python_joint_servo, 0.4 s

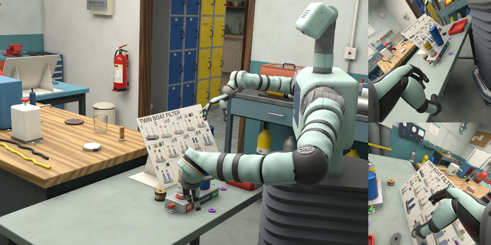R joints -7 77 10 126 97 -66 50, 378 -328 247, -3 34 -94, 99 11 1, 72, tips 13 -3 104, 18 82 106, 3 81 105. L joints 15 77 -24 102 129 -70 -27, 378 339 149, -16 -10 -98, -50 87 -1, 21, tips 14 -16 90, 14 -63 92, 5 -36 62. Torso joints 324. Base. Camera 243 1534 722, 14 -96 -26, -99 -15 4
right.servo_j([-0.115, 1.335, 0.167, 2.204, 1.691, -1.147, 0.867])
right.gripper.move(0.072)
right.move_thumb(0.013, -0.003, 0.104)
right.move_index(0.018, 0.082, 0.106)
right.move_middle(0.003, 0.081, 0.105)
left.servo_j([0.265, 1.338, -0.420, 1.786, 2.248, -1.223, -0.476])
left.gripper.move(0.021)
left.move_thumb(0.014, -0.016, 0.090)
left.move_index(0.014, -0.063, 0.092)
left.move_middle(0.005, -0.036, 0.062)
torso.move(0.324)
base.move(0.000, 0.000, 0.000)

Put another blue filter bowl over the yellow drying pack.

right.servo_j([-0.315, 1.302, 0.440, 1.984, 1.916, -1.218, 0.585])
left.servo_j([0.267, 1.337, -0.421, 1.786, 2.247, -1.224, -0.474])
left.move_index(0.014, -0.063, 0.091)
